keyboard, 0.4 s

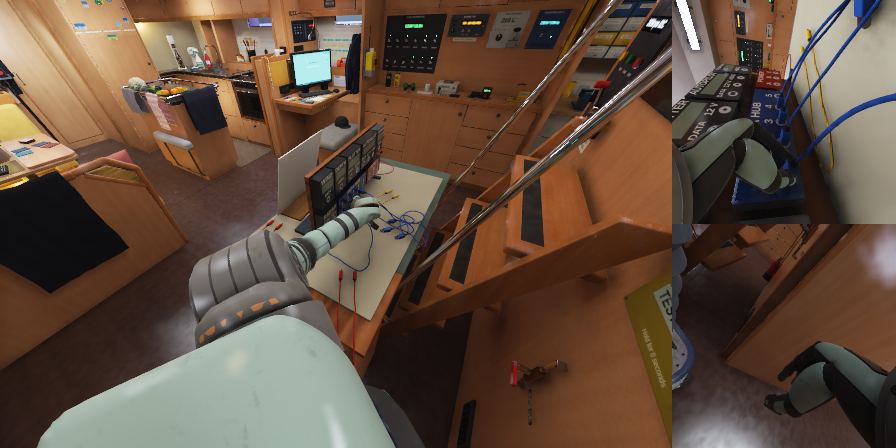R 269 878 -325, 0 100 0, 79 0 61, 13, tips 13 22 105, 13 57 105, 6 37 62. L 33 581 711, -53 77 35, -28 22 -93, 4, tips 5 -24 104, 14 -44 104, 5 -38 53. Base. Head 62 42. Camera 1488, -2 68 73, 100 3 0

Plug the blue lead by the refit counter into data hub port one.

L> a7 f1 w3 x4 B 0 0 -0.1
